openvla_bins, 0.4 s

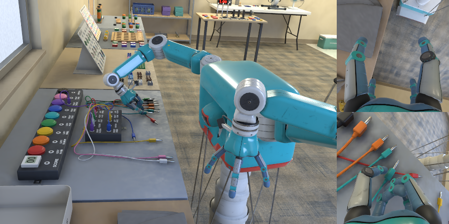R -132 -10 1702, 66 67 33, 3 41 -91, 25, tips 0 -24 123, -12 0 96, 0 15 123, 18 0 76. L 168 159 845, -6 91 41, 31 -38 87, 126, tips 0 73 123, 73 0 123, 0 -73 123, -73 0 123. Base. Camera 1506, 6 -91 -41

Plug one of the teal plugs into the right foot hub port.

127 135 132 128 128 128 52 128 128 128 128 128 128 128 128 128 128 128 128 128 128 128 128 128 128 255 128 128 128 128 128 128 128 128 128 128 128 128 128 128 128
